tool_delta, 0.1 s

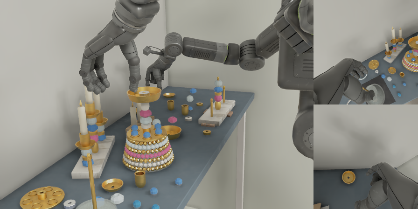R -35 418 1440, -12 99 -7, -49 0 87, 52, tips 15 1 125, 15 93 126, 7 44 74, -10 40 66, -21 39 59. L -83 182 678, 8 98 18, 91 0 -41, 47, tips 15 -16 124, 21 -78 126, 4 -78 125, -12 -78 122, -27 -80 109. Base. Camera 518, -2 32 95, 100 5 0

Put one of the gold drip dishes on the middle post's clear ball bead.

R518517523496503519499t500500500i500500500m500500500r500500499l500500500 L500500500500500500501t500500500i500500500m500500500r500500500l500500500 B500500500
